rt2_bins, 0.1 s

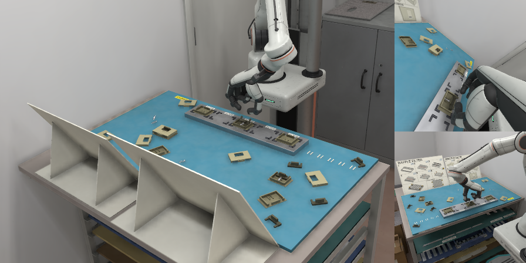R 450 181 74, -2 -2 -100, -3 -100 2, 14, tips 25 42 155, 25 92 157, 9 62 105, -14 57 94, -30 56 84. Base. Camera 1700 1137 904, -63 -60 -50, -66 75 -7

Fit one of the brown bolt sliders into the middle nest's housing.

0 126 128 127 129 134 128 229 128 128 128 128 128 128 128 128 128 128 128 128 128 128 128 128 128 128
